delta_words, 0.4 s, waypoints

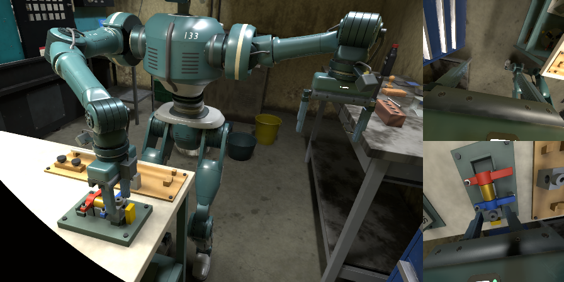R -182 414 460, 1 100 0, 25 0 97, 48. L 277 237 526, 0 100 0, -97 0 26, 110. Base. Camera 488, 3 47 88, 100 -7 0

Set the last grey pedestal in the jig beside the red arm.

R up 50 away 30 ccw 23 L right 0 B499500500
